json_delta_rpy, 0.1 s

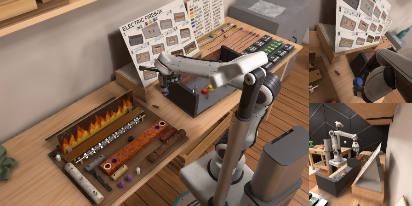R 498 52 209, -1 2 -100, 70 -72 -2, 13, tips 22 43 176, 21 92 177, 10 63 90, -14 60 80, -31 59 72. Base. Camera -446 730 1199, 61 -40 -68, -54 -84 0

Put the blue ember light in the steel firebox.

{"arm": {"position": {"x": 3.0, "y": -23.1, "z": 1.4}, "rotation": {"roll": 0.2, "pitch": 0.1, "yaw": 1.5}, "grip": 0.00}}
